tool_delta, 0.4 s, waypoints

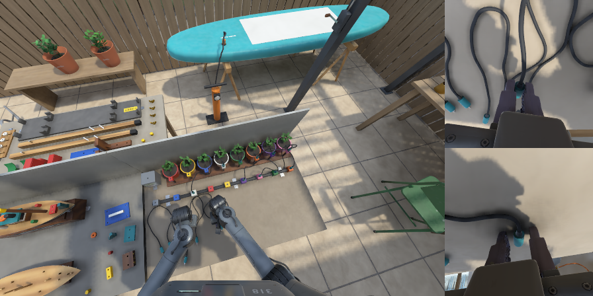R -5 936 -57, 10 87 -48, 98 0 20, 30. L -172 890 -46, -1 98 -19, 100 0 -5, 13. Base. Head 0 66. Camera 954, 0 91 41, 100 0 0

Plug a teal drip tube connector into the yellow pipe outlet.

R500500500500500500470 L500500500500500500487 B500500500
